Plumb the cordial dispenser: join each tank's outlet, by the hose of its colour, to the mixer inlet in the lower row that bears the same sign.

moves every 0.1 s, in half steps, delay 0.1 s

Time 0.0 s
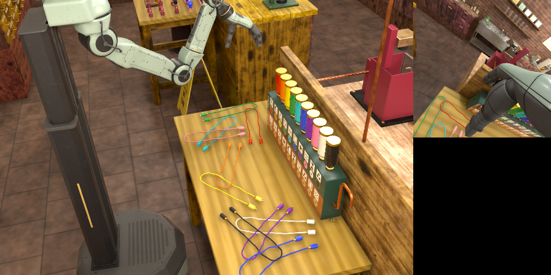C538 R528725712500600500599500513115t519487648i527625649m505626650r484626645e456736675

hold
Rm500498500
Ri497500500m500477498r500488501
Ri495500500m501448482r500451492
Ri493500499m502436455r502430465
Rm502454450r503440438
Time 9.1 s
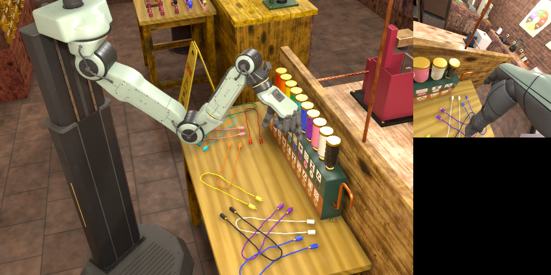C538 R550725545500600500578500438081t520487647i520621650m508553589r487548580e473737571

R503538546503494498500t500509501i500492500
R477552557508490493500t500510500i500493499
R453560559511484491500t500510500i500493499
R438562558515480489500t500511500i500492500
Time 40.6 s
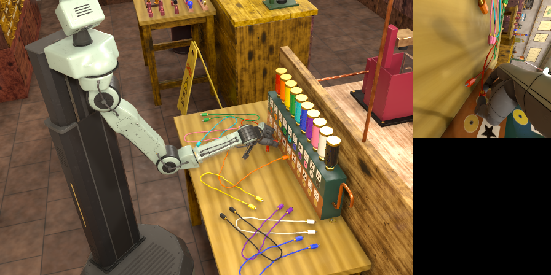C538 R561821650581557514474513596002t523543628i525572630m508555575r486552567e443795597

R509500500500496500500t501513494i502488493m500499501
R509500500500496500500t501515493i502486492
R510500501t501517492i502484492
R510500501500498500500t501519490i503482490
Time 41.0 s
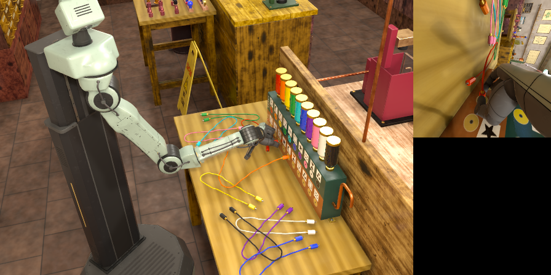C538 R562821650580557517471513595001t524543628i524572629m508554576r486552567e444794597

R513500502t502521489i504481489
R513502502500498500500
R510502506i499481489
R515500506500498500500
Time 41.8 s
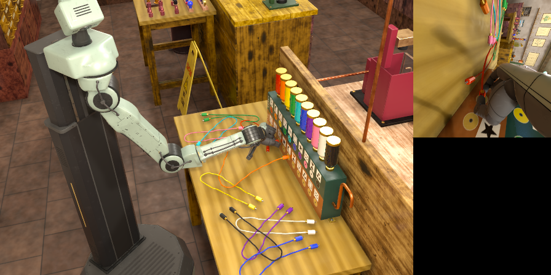C538 R563821650580558519469512594001t525543628i524572629m508554576r486552567e446793597

R513502502
hold
R511502503501504497500
R508502502502508495500
R512502505
R516502505
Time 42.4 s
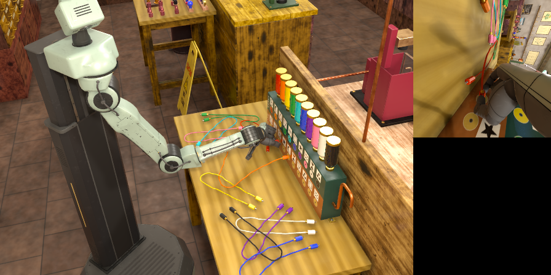C538 R563821650581556517472512595001t525543628i524572629m508554576r486552567e445794597

R518502504
hold
Rt500521489
hold
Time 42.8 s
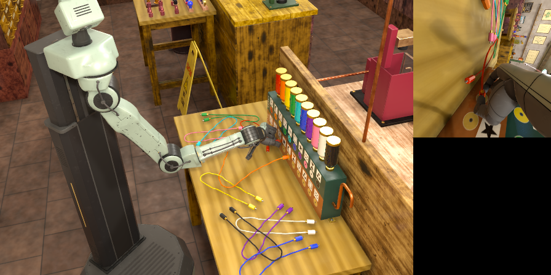C538 R564821650581556517472512595001t525543628i524572629m508554576r486552567e445793597

hold
R505502502
R497500499t500518491i503484492
R496500500t500508496i501493497
Rt500500499i500500499
Rt501499499
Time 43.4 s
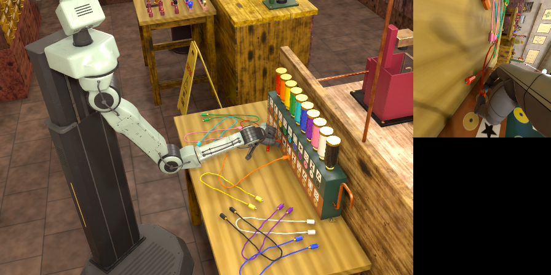C538 R563821650582555516472512595001t524543629i524572630m508554576r486552567e444794597

Rt501499500i500501500
Rt501499500i500501500
Rt500498500i499502500
R499500498t500497499i499503499
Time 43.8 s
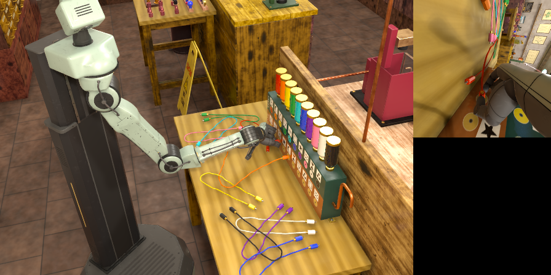C538 R563821650582555516472512595004t525541629i524574630m508554576r486552567e444794597

Ri500502500
Rt499497500m500499505r500498505
Rt498498501m500498508r501497507
Rt498498501m500498509r501498509
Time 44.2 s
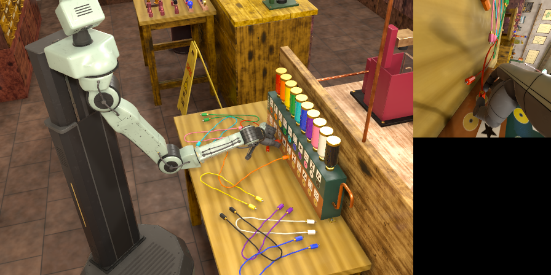C538 R563821650582555516472512595008t525538628i524576630m508553577r486551568e444794597

Rm500500507r500499507
Rt499499500m500501505r500500505
Rm500501504r500500503
hold
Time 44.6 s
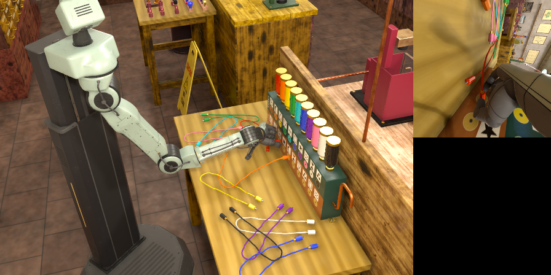C538 R563821650582555516472512595009t523536629i524577630m508552587r487549578e444794597

R489488492i500501501
R477476483500502500500t500499500i500502501
R465470467500506500500t500498500
R459466447502512499500
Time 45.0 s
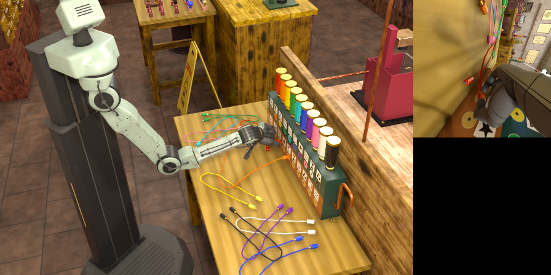C538 R561818648582556516473512595010t523536629i524577631m508552589r487549579e442795596

R456472430503520501500
R459478420503526501500
R462484416503528501500
R464488410503528501500
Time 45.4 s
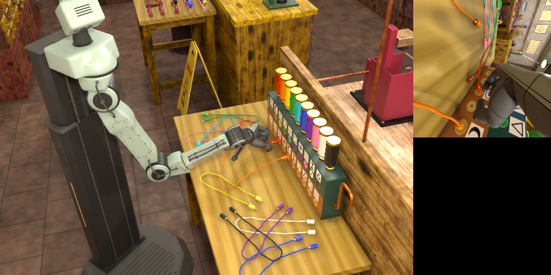C538 R552812633583555505486511598012t522534629i524578631m508552589r487549579e430800592

R464492408503528501500
R467494408504528500500
R469498407503530498500
R469500407502530499500
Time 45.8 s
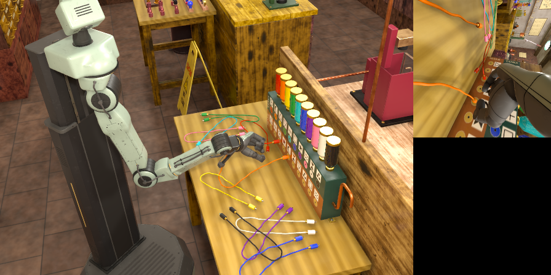C538 R544810613582556490507508599012t522534629i524578631m508552589r487549579e418804588

R470502406503530501500
R473504407503530501500
R472508406502528499500
R473512407502528499500
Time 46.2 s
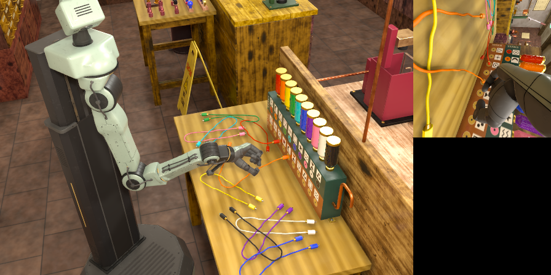C538 R537810591578556474529505596012t522534629i524578631m508552589r487549579e408806587

R473514407503530498500
R473518407502530499500
R476524417501530497500
R481528430501530497500
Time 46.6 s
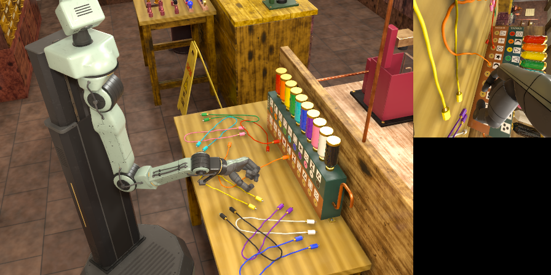C538 R530813570572557459548502588012t522534629i524578631m508552589r487549579e400806587

R487530452502524499500
R493526472502518499500
R497518486500512500500
R500508496
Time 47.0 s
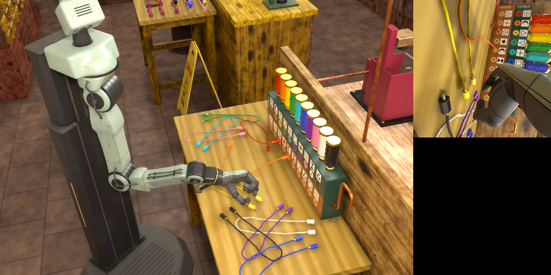C538 R527819558564557448563500578012t522534629i524578631m508552589r487549579e395806588

R500504500500502500500
hold
hold
R498508497497502499500
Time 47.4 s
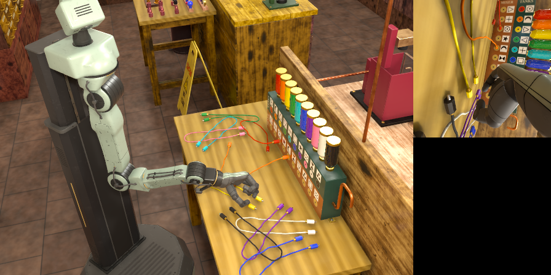C538 R527820558563557447565500576012t522534629i524578631m508552589r487549579e394806589

R494518494497504499500
R494524497500504500500
R496524497500504500500
R498528497
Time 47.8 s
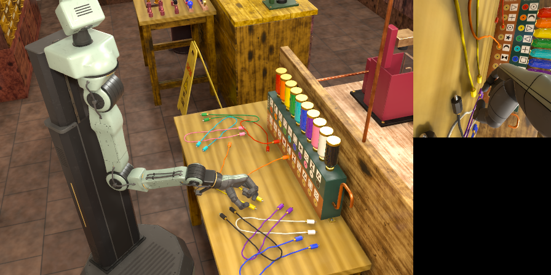C538 R526824557562556445567500575012t522534629i524578631m508552589r487549579e393806589

R498528497
R495522496499504498500
R493516495500506500500
R494512497i499500500
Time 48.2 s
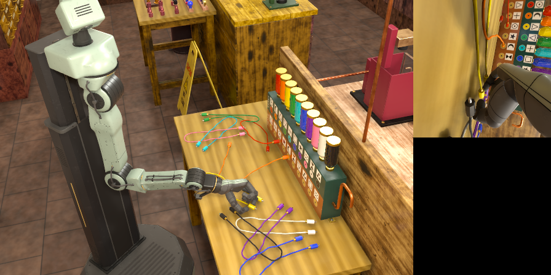C538 R525829556561555443568500573013t522534629i524579631m508552589r487549579e391806590

hold
hold
Rt500501501i500498500
Rt500504500i501495500
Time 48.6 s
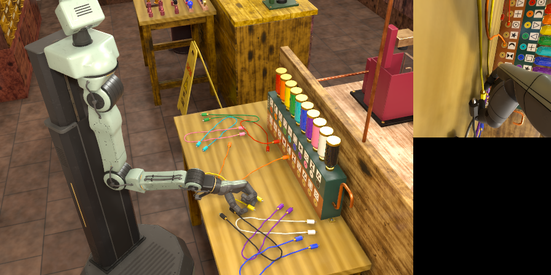C538 R525830556560556442569500572013t522534628i523579631m508552589r487549579e390806590

R501504497
Ri501495500
Rt500502500i501495500
Ri501495500
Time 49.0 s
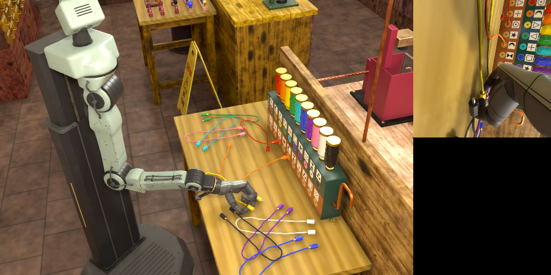C538 R525830555560556442569500572007t522538628i524576631m508552589r487549579e390806590

Rt500502501i501495500
Rt500502500i501494499
Rt500502500i501494500
Rt500499499i500499499
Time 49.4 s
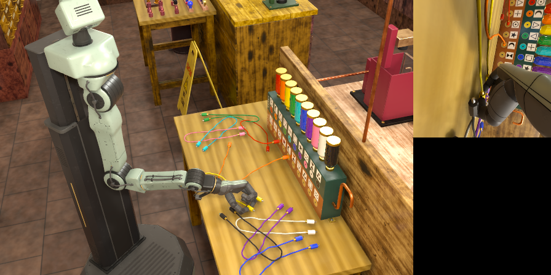C538 R525830555560556442569500572003t522540629i524572631m508552589r487549579e391806590

Rt501506496i501493496m500500498r500500499
Rt502515492i503486491m500499496r500500496
Rt503520489i504480488
Rt503519490i504481489m500500496r500500496
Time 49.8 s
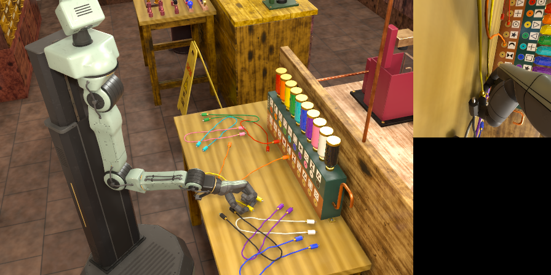C538 R525830555560556442570500572001t522541627i525571630m508552587r487549577e391806590

Ri503480489m500500496r500500497
R498506501t502519490m500500496r500500497
Rm500500496r500501497
Ri503480488m500500496r500501497
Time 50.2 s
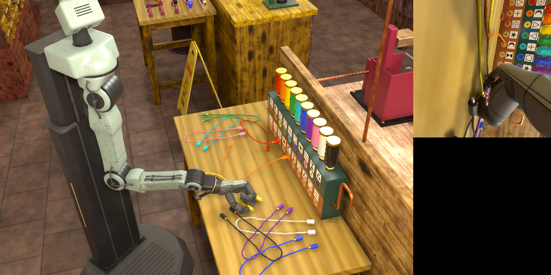C538 R525829555560556442570500572001t522541628i526571631m508552582r487549573e391806590

hold
R497506499t503519490m500501497r500501497
hold
hold
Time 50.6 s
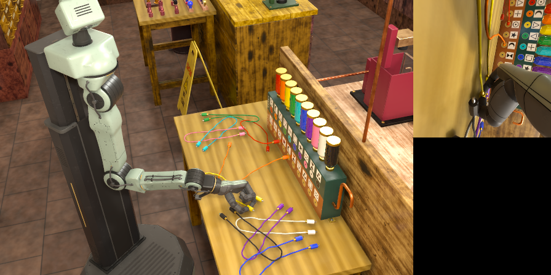C538 R525830555560556442569500572001t522541628i524571631m508553578r487550569e390806590

R499484503m500501498r499501499
R500460509
R503440526499496498500t504518491i504482489r500501499
R504434544498490501500t503514493i503485491m500501499r500501498
